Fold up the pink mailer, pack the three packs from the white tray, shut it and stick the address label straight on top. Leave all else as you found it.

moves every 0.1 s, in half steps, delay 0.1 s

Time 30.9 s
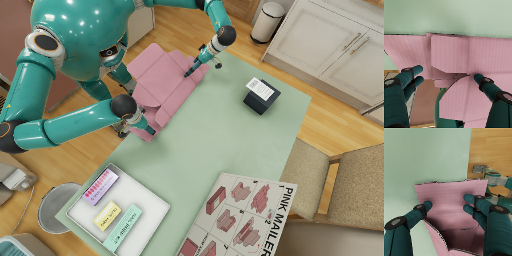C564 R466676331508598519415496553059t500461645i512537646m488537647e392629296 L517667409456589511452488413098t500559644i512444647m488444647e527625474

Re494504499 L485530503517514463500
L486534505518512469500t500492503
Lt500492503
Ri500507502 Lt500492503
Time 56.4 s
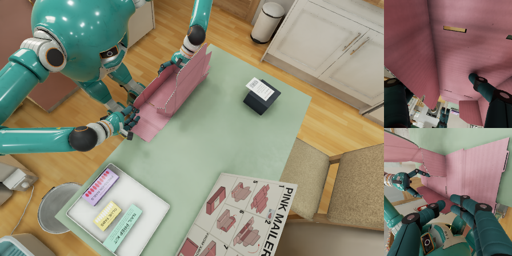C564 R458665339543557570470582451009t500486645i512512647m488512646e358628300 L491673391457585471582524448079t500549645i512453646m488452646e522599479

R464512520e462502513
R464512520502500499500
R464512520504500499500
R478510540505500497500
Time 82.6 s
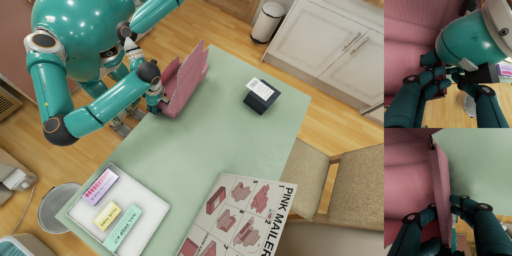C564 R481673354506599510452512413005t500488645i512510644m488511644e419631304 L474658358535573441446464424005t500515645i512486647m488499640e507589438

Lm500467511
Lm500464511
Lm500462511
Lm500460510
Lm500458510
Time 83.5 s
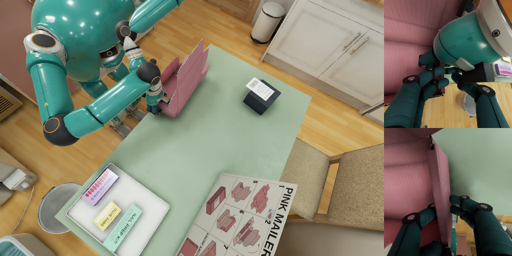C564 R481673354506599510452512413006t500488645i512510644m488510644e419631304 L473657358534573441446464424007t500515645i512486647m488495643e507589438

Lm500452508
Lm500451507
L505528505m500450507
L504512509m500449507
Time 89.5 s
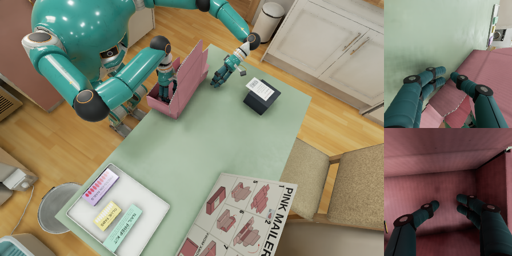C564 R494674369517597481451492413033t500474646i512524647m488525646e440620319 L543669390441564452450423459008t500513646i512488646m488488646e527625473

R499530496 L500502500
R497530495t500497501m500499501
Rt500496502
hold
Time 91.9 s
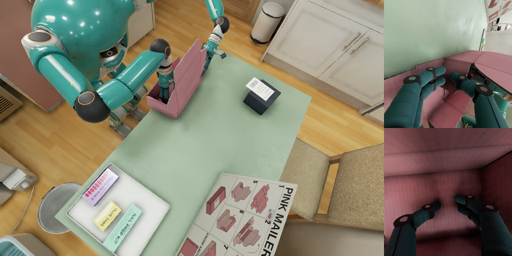C564 R494676370519596482451494413028t500478644i512520646m488526645e440621319 L523670404462558427473418449007t500512646i512488646m488488646e518619513

L472502464498474501500
L480502462495476503500t500502500
Rt500504500i500499500m500495500 L488502456496482501500t500503501
Ri500498500 L498502450t500503501
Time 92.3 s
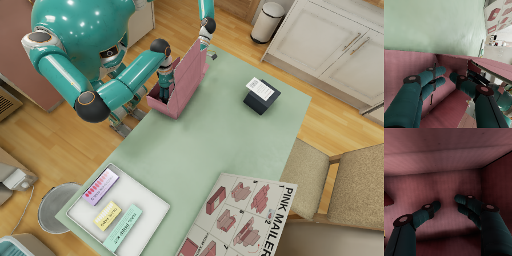C564 R494676370519596482451493413029t500478644i512520645m488526645e440621319 L516671397476558422483418445007t500511644i512488646m488488646e517616513

Rt500505500 L502502457t500503501
L505504479t500502501
Rt500504500 L503502495t500500501
Rt500503500i500501500m500496500 L502502499t500499500
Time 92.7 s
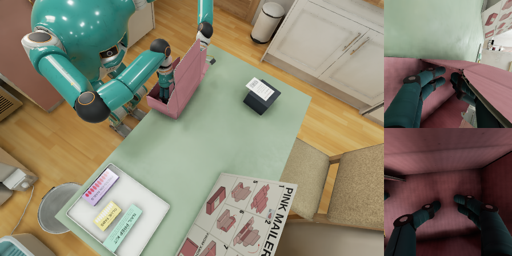C564 R494676370519596482451494413028t500478644i512519645m488526645e440621319 L516671389479557420485418445010t500514645i512487646m488488646e520615506

Rt500502500 Li500501501
Ri500502501m500497501
Rt500501501
Rt500502500m500496501
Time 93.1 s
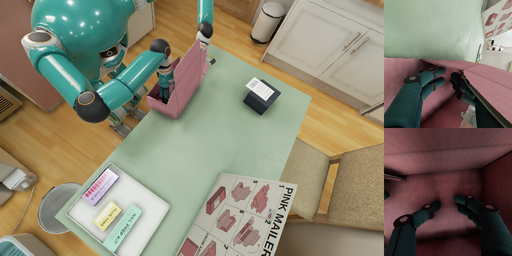C564 R494676370519596482451494413028t500478644i512519645m488526645e440621319 L516671389479557420485418445009t500514645i512488647m488488646e520615506

Rt500503500i500499499 L503500513500502500500
Ri500499499 L504500542502506500500i500500499
L512500563504514499500
L519500564507522498500
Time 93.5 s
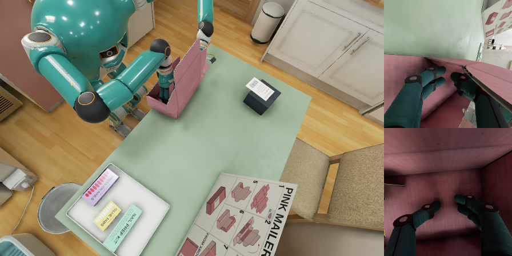C564 R494676370519597482451494413028t500477644i512519645m488526645e440621319 L516671393478557421484418445008t500513645i512488647m488488646e519616510

L521500567506526499500
L519498575504524499500
L507498582502520500500
L489498586500516502500
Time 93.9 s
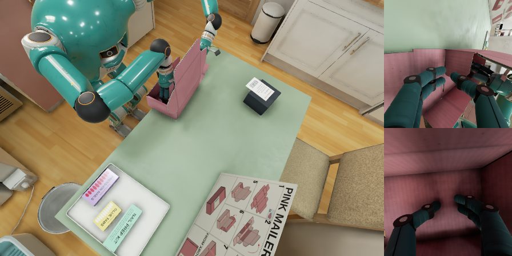C564 R494676370519597482451493413028t500478644i512519645m488526645e440621319 L520670409466561428474420445008t500513645i512488646m488488646e514617519

L468498579497514503500
L453498567495514503500
L441502558495514503500
L430504549497514503500
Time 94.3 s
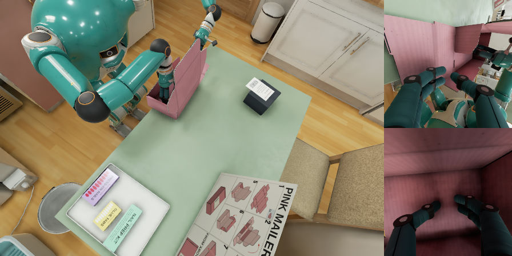C564 R494676370519596482451493413028t500478644i512519645m488526645e440621319 L513669427457558431469419451008t500513645i512488646m488488646e505613530

L428506524497510505500
L433508486495506505500
L455508458495502505500
L488504448497498503500
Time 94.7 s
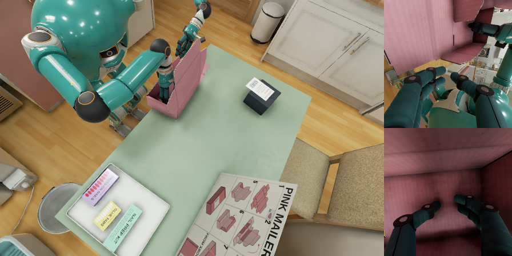C564 R494676370519596482451493413028t500478644i512519645m488526645e440621319 L498670432451555432468416456008t500513645i512488646m488488646e499610535

L520502451500492502500
L543500459500488500500
L549500460503484497500
L540500452507482496500e523500475
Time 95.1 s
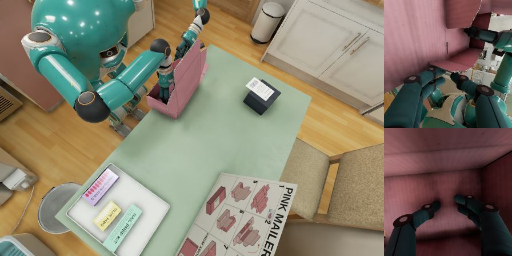C564 R494676370519596482451493413028t500478644i512519645m488526645e440621319 L499670422453553429471415455008t500513645i512488646m488488646e505614530

L524502442510486494500e532504462
L509502436510490494500e536508455
L493506437509494496500e535504449
L478502439e531500448
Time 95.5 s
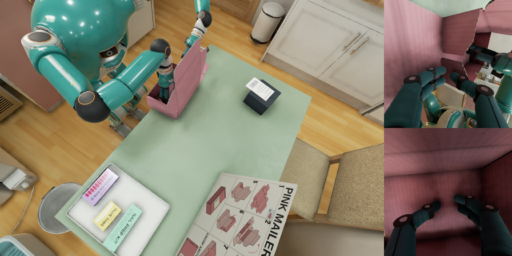C564 R494676370519596482451493413028t500478644i512519645m488526645e440621319 L505671409463560429473420447007t500512645i512488646m488488646e514615519

L469500449502500499500t500501501e525502457
L464502462
L468504478
L484502490
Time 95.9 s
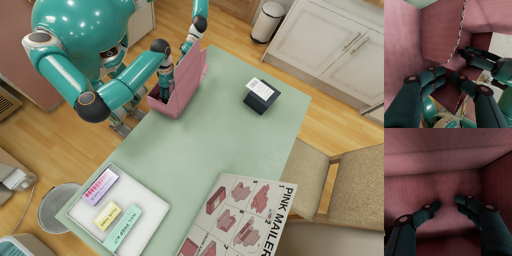C564 R494676370519596482451493413028t500478644i512519645m488526645e440621319 L499671400464562430472421445008t500513645i512488646m488488646e517615513

hold
hold
L516502512
L541502535
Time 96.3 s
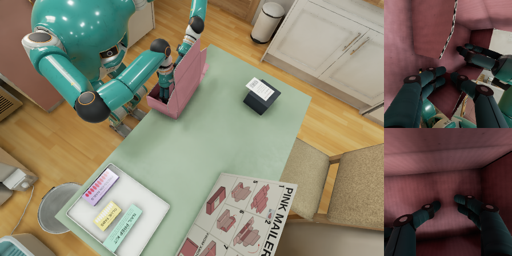C564 R494676370519596482451493413028t500478644i512519645m488526645e440621319 L497671399464562430472421445008t500513646i512488646m488488647e518615512

L554494558498500501500t500508499i500491500m500491500
L548480571495500503500t500517499i500483500m500483500
L536470579493504504500t500524499i500478500m500478500
L525464582490510506500t500526500i500475500m500475500
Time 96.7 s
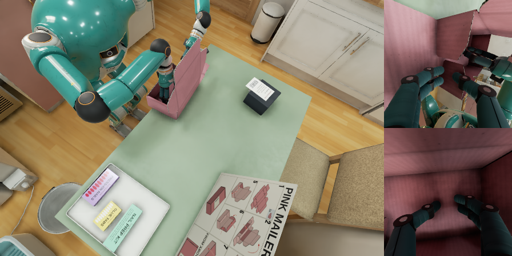C564 R494676370519596482451493413028t500478644i512519645m488526645e440621319 L506669410464560429473420447022t500520645i512482646m488481647e511615522

L521468583488514507500i500481500m500481500
L525480582488512507500
L532492580490510508500m500495500
L536502579490510508500t500501500
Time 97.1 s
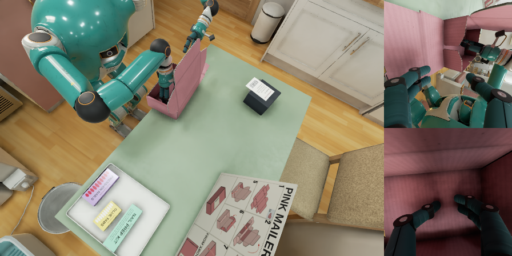C564 R494676370519596482451493413028t500478644i512519645m488526645e440621319 L511662429456552427473414456070t500545645i512458647m488457647e501611533

L531516567492508506500
L524536547495504503500
L515550524
L507554506
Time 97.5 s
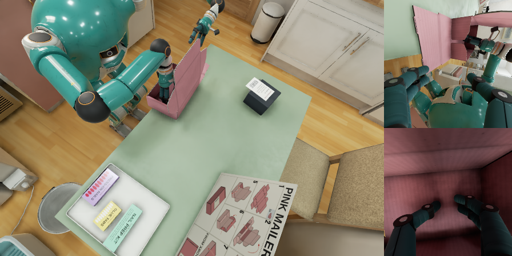C564 R494676370519596482451493413028t500478644i512519645m488526645e440621319 L517665443450545426474411463073t500546645i512456646m488456647e498610536

L502540499
L501520496
hold
hold
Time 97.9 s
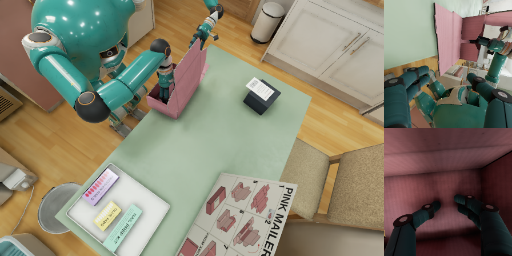C564 R494676370519596482451493413028t500478644i512519645m488526645e440621319 L517673444450545426474411463073t500546645i512456646m488456647e500612534

hold
L490500473500498500500
L475500449500496500500
L471494441
